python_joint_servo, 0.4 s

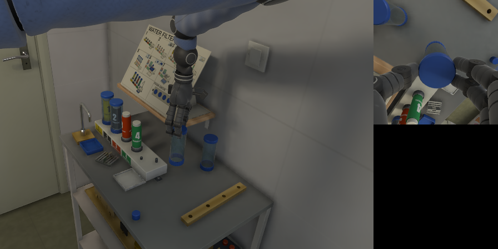R joints 103 46 -125 98 -63 5 -41, 769 -371 238, -1 0 -100, -100 -3 1, 48, tips 0 -35 176, 15 35 178, -15 35 178. Torso joints 915. Base. Camera -124 -708 814, 81 28 -51, 37 -92 8
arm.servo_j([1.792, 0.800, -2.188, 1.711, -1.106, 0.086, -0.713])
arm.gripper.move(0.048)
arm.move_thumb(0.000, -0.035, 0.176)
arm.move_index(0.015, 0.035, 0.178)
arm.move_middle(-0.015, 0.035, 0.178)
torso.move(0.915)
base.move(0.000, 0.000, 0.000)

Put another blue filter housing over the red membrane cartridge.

arm.servo_j([1.851, 0.753, -2.182, 1.771, -1.143, 0.123, -0.937])
arm.gripper.move(0.033)
arm.move_thumb(0.000, -0.016, 0.171)
arm.move_index(0.015, 0.019, 0.175)
arm.move_middle(-0.015, 0.018, 0.174)
